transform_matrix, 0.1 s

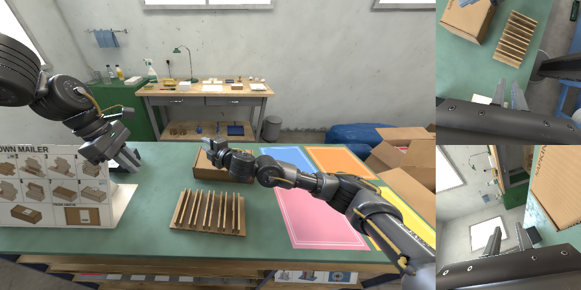R 603 110 196, 70 69 -18, -18 -7 -98, 30. L 398 272 260, 5 -34 -94, -99 -17 1, 14. Base. Head 6 38. Camera 137 8 561, 78 8 -62, 10 -99 0
right matrix: 0.688 -0.175 0.704 0.603 -0.722 -0.073 0.688 0.110 -0.069 -0.982 -0.177 0.196; gripper: 0.030
left matrix: 0.163 -0.985 0.052 0.398 -0.926 -0.171 -0.337 0.272 0.341 0.007 -0.940 0.260; gripper: 0.014
base: 0.000 0.000 0.000
head: 0.104 0.664

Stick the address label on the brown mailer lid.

right matrix: 0.602 -0.284 0.746 0.608 -0.754 0.103 0.648 0.132 -0.261 -0.953 -0.152 0.206
left matrix: 0.163 -0.985 0.053 0.397 -0.926 -0.171 -0.338 0.273 0.342 0.006 -0.940 0.260
